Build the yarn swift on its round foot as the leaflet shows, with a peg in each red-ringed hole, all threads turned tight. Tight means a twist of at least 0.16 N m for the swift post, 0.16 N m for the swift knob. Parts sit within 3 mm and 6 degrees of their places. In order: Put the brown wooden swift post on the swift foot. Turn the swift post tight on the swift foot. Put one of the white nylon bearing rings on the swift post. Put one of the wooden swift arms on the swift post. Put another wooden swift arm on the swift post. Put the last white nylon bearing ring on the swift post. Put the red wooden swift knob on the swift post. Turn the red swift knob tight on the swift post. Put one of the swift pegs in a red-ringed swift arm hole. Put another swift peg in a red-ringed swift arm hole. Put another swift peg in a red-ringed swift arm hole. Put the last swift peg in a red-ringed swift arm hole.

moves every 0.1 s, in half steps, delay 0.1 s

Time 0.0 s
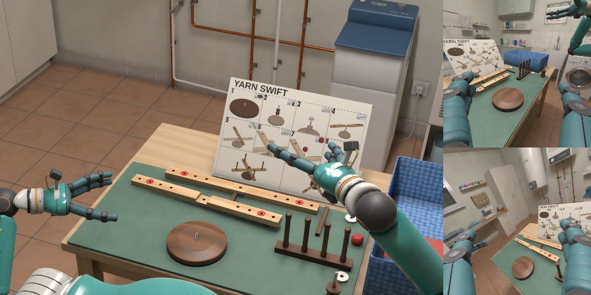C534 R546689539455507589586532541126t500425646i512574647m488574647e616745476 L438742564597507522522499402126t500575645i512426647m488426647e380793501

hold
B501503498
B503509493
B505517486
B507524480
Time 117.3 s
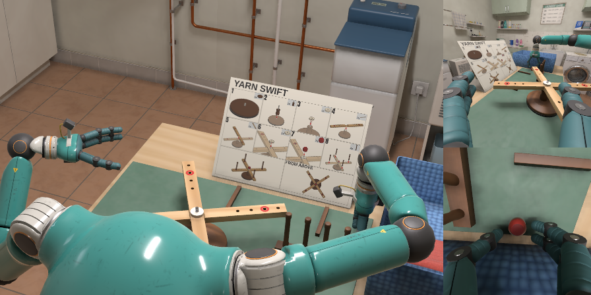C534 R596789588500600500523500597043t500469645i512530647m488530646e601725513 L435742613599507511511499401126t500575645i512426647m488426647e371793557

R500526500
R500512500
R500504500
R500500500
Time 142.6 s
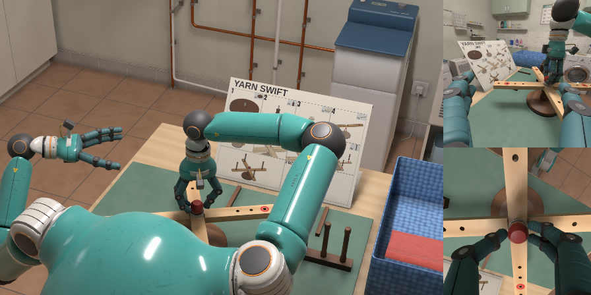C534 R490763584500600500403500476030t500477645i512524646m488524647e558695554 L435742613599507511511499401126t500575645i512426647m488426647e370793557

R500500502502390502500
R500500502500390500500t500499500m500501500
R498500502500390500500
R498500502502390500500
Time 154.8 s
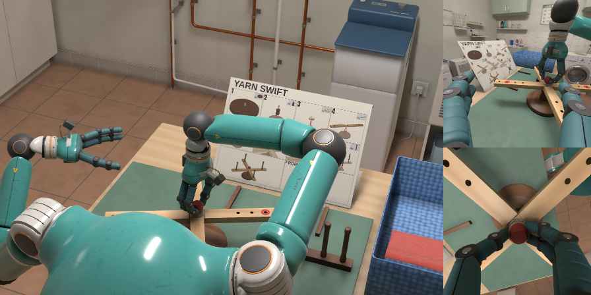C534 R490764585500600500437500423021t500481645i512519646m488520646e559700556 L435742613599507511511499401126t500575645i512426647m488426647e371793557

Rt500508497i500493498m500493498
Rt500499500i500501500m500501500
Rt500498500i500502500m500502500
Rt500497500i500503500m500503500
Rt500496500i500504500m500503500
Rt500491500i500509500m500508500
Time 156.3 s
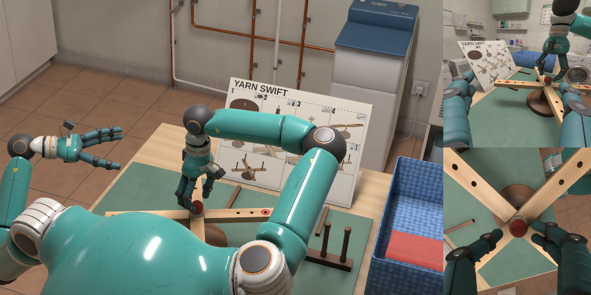C534 R490759585500600500436500423043t500469645i512530646m488530646e559698555 L435742613599507511511500401126t500575645i512426647m488426647e371793557

hold
hold
hold
R500490500
R500482500
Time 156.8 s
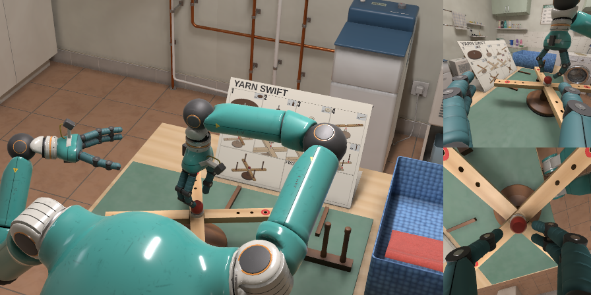C534 R490756585500600500436500423043t500469645i512530646m488530646e559696554 L435742613599507511511499401126t500575645i512426647m488426647e371793557

R500486500
hold
hold
hold
B497499500
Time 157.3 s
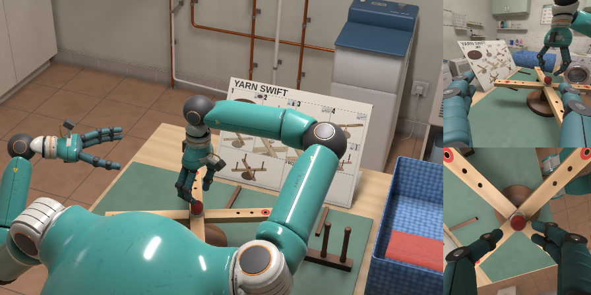C534 R490754585500600500436500423043t500469645i512530646m488530646e559694553 L435742613599507511511499401126t500575645i512426647m488426647e371793557

B488495500
B475488500
B462482500
B453478500
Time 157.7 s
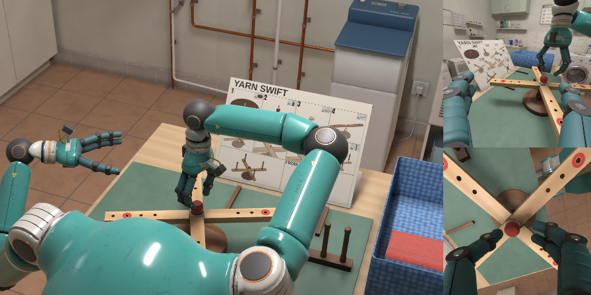C534 R491754578500600500436500423043t500469645i512530646m488530646e559694548 L436743606599507510511499401126t500575645i512426647m488426647e371793551

B448476501
B446475501
B449477500
B455479500
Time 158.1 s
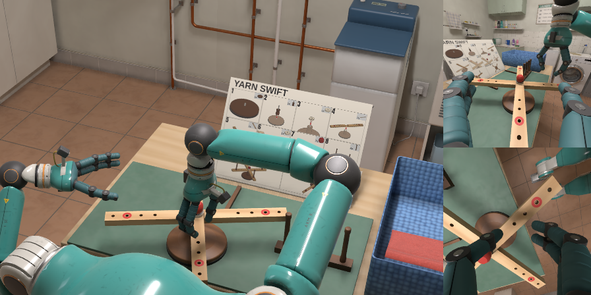C534 R493754552500600500436500423043t500469645i512530646m488530646e561694524 L438742580599507511511500401126t500575645i512426647m488426647e373793527

B463483500
B475488500
B488495500
hold
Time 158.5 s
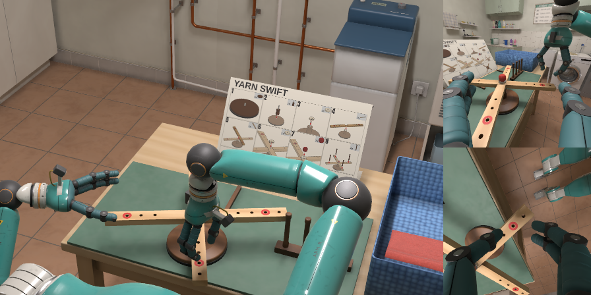C534 R494753535500600501436500423043t500469645i512530646m488530646e563694506 L440742563599507511511500401126t500575645i512426647m488426647e375793509

hold
hold
hold
hold
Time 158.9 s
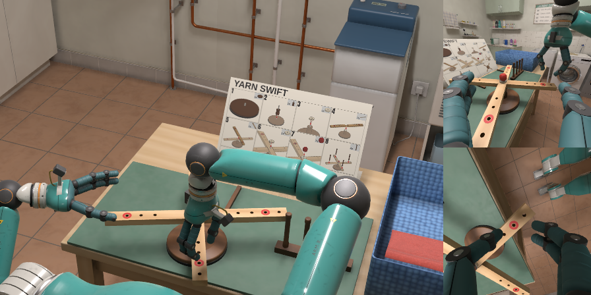C534 R494754537500600500436500423043t500469645i512530646m488530646e563694505 L439742565599507511511499401126t500575645i512426647m488426647e375793508

hold
hold
R484508487494500510500t500505500i500495500m500495500 Lt500494500i500506500m500506500
R467516473485502521500t500511500i500489500m500489500 Lt500488500i500512500m500512500
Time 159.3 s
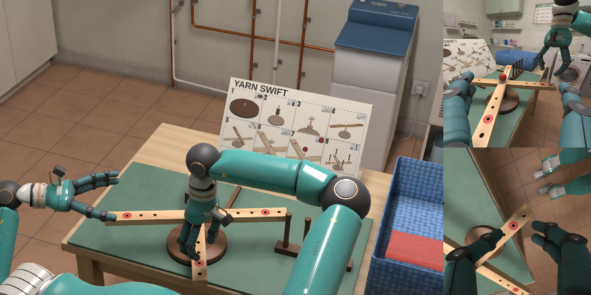C534 R494754536499600500436499423043t500469645i512530646m488530646e563694505 L439742565599507511511499401126t500575645i512426647m488426647e375793508

R453520462479504531500t500502500i500499500m500499500 Lt500488500i500512500m500512500
R446518454475504537500t500508498i500493498m500493498 Lt500490500i500511500m500511500
R442510450472506543500t500502500i500497500m500497500 Lt500493500i500511500m500511500
R442502452470508545500t500503501 Lt500495500i500511500m500511500
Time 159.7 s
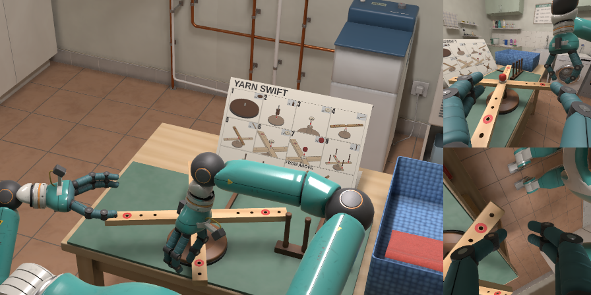C534 R482758526475595483438471427028t500477644i512523646m488523646e566702507 L439742565599507511511499401102t500561646i512441647m488441647e375793508

R446490456470510545500t500502501i500498501m500497501 Lt500495500i500511500m500511500
R449480460468512545500t500504499i500497499m500497499 Lt500494500i500511500m500511500
R455470468468514545500t500517494i500487496m500487496 Lt500492500i500511500m500511500
R459464476470516545500t500503499i500498499m500497499 Lt500492500i500511500m500511500
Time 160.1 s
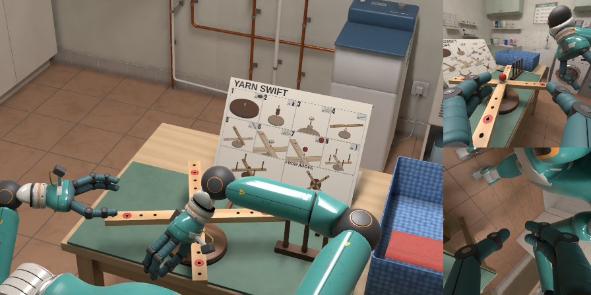C534 R470754516443575467449436443020t500481644i512519646m488519646e571715507 L439742565599507511511499401082t500554646i512454647m488454647e375793508

R465456483472518543500t500510497i500492498m500492498 Lt500491500i500512500m500512500
R472450491470520543500t500491504i500505503m500506503 Lt500491500i500506500m500506500
R480446501470520543500m500505502 L506502502500500506500t500491500i500505500m500505500
R486444507470522543500i500505502m500506502 L512504506500500512500t500491500i500504500m500504500
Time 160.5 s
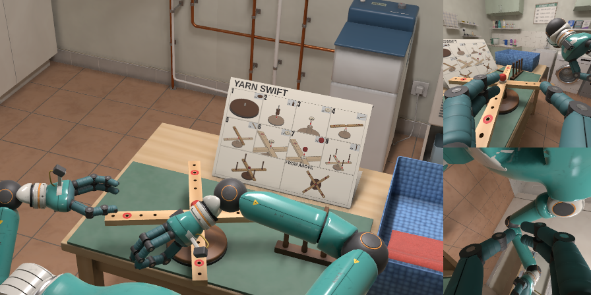C534 R462744513418545463467412466011t500486644i512515645m488514645e576728504 L439742565599507511511499401061t500543646i512465647m488465647e375793508

R493442516470524541500t500497501 L516506509499500518500t500497500i500501500m500501500
R501442524472524541500 L518508511499500522500t500492498i500509498m500509498
R509444532473526539500 L524510511499500526500t500496500i500502500m500502500
R517446539471526539500 L526510513497500530500t500495500
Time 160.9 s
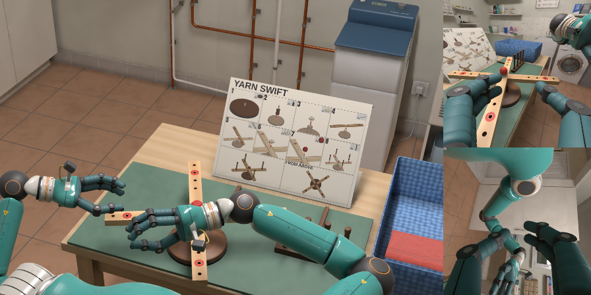C534 R460730518404510474492401490020t500481646i512518647m488518646e580741500 L443744567597522510511500401047t500535645i512471646m488471646e372788513

R524448543471528539500 L527510515497500534500
R532450549471528539500 L529512517499500534500
R542456556471530537500 L529512517499500534500i500499500m500499500
R550464558471530535500 L529512515497500534500
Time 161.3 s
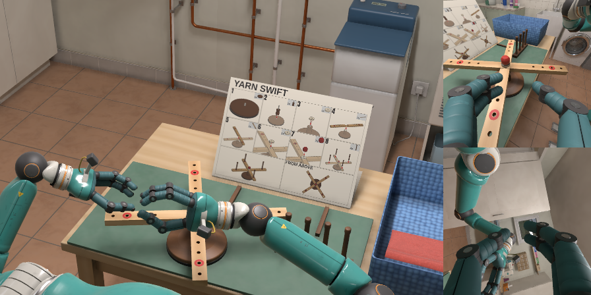C534 R466718528402479496521403512020t500481646i512518646m488518646e583753493 L449747570589545509510501401045t500532646i512470647m488470647e368777522

R558470558471530535500 L529510515499500534500
R564476560471530535500 L529510515499500534500
R570484561471532535500 L529512515499502534500
R578490563469532533500 L529512515497502534500
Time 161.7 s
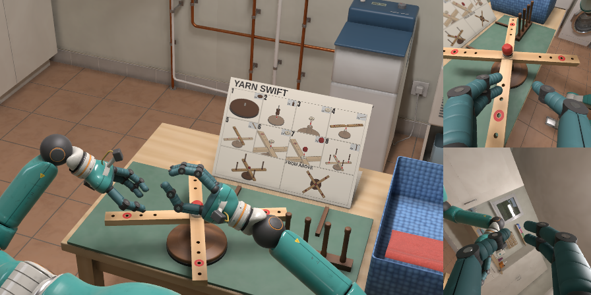C534 R479711542413457525549416524020t500481646i512518646m488518646e584765486 L456750573574567508510501400046t500532646i512469647m488469647e369764534

R584500561469532533500 L531512515497500532500
R588508557469532533500 L531512517499500532500
R592520554469534531500 L531512517499500534500
R596526552469534531500 L531510515499500534500e554450542
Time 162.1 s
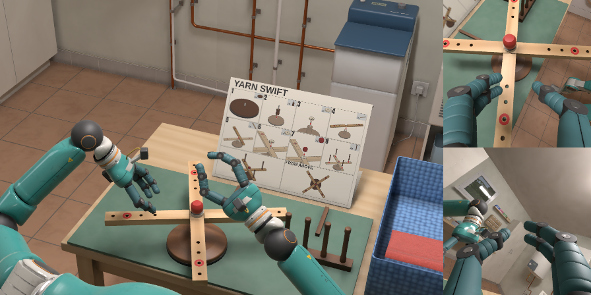C534 R499711556435448555573437527020t500481646i512518646m488518646e582776477 L462753577555583506509501400046t500532646i512469647m488469647e377752544

R600536546467534531500 L531512515499502534500e551444536
R601544538467534529500e494532460 L531514515497502532500e553444532
R605552532467534529500 L531514515497500534500e559446530
R607560526467534529500 L529514515499500534500e563450526
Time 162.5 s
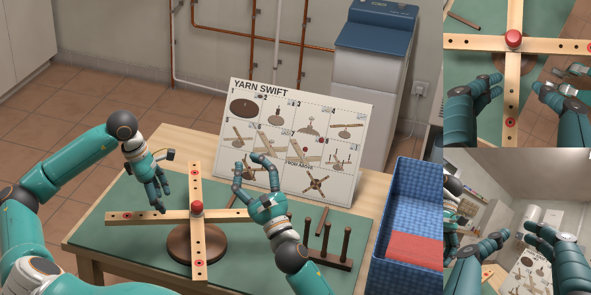C534 R521720567464454581590461518020t500481646i512518646m488518646e580785468 L468756580533594503507500400046t500532646i512469647m488469647e389741553

R605566516467534527500 L529510515499502530500e561452520
R604572508467534527500 L526510513499502526500e556456514
R600578500467534527500 L522508511499500524500e550460510
R596582492467534525500 L518508509499500520500e542464508
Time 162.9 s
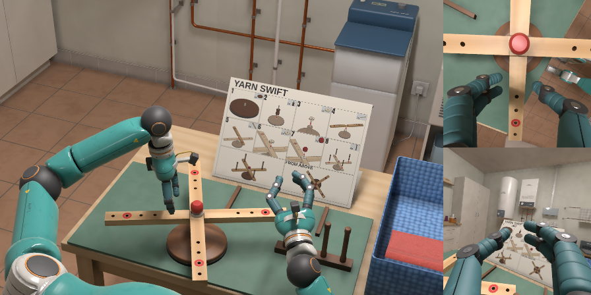C534 R546735570494472596599484501020t500481646i512518646m488518646e579790459 L474758584511599501506500400046t500532646i512469647m488469647e402730557

R585576483471530521500 L514508507499500514500e532474505
R571566479475526519500 L510504506500500510500e526482503
R555554480479522515500 L506500504500500506500e514488501
R541542486484516511500
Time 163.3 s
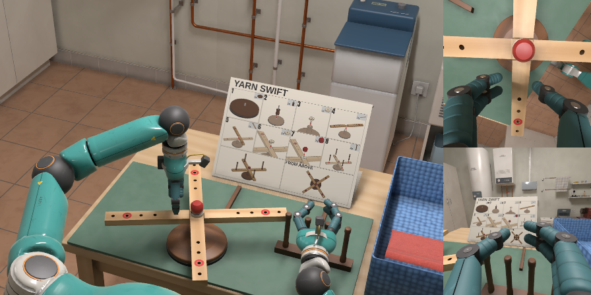C534 R564752567518494598598498482020t500481646i512518646m488518646e577795451 L476760585500600500507500400046t500532646i512469647m488469647e410724559

R520522491492508506500
R506506496
hold
hold
L502518492e496500500
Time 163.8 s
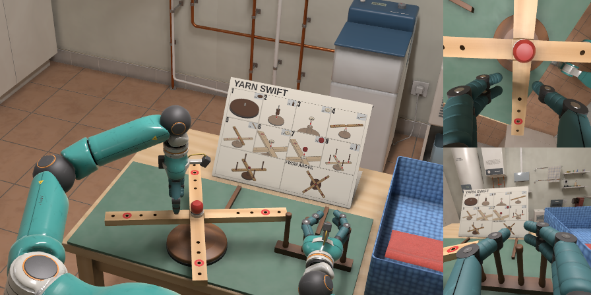C534 R568756565523500597597500477020t500481646i512518646m488518646e576796448 L477760585500600500507500400046t500532646i512469647m488469647e410723559

L504534488e488500498
L502540490e492506500
L502538494e494514500
L502532498
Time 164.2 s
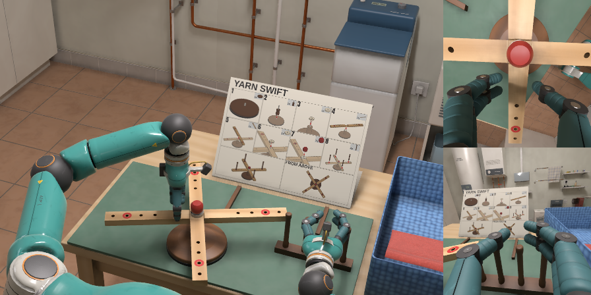C534 R568756565523500597597500477020t500481646i512518646m488518646e576795448 L477765583500600500507500400046t500532646i512469647m488469647e409724559

L500520500
L500514500
hold
L500500500
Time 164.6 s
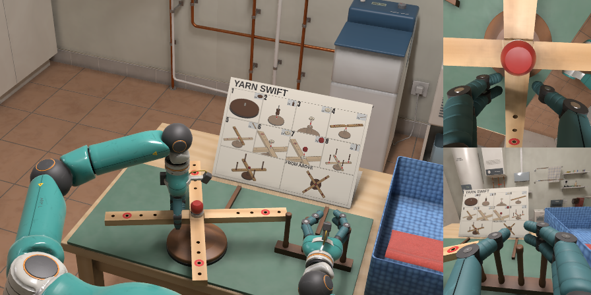C534 R568756565523500597597500477020t500481646i512518646m488518646e576796448 L477771583500600500507500400046t500532646i512469647m488469647e408726559

Lt500495500i500505500m500505500
hold
Lt500494500i500506500m500506500
Lt500494500i500506500m500506500
Lt500494500i500506500m500506500
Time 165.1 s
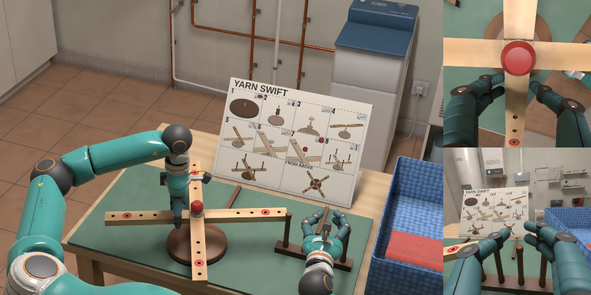C534 R568756565523500597597500477020t500481646i512518646m488518646e576796448 L477771583500600500507500400036t500527646i512474647m488474647e408726559

Lt500494500i500502500m500506500
Lt500493498i500505498m500505498
Lt500480492i500516495m500515495
Lt500469484i500525490m500524490
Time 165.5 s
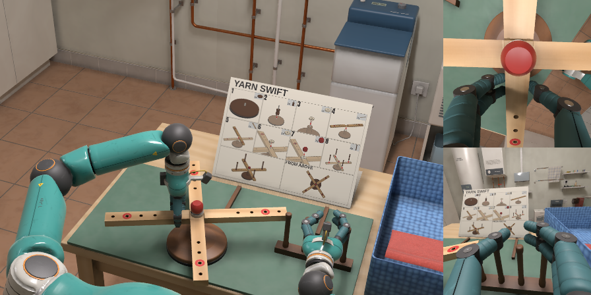C534 R568756565523500597597500477020t500481646i512518646m488518646e576796448 L477771583500600500507500400030t500524646i512476647m488477647e408726559

Lt500467482i500528488m500527488
Lt500467482i500528488m500528488
hold
Lt500468483
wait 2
L500500496498490500500
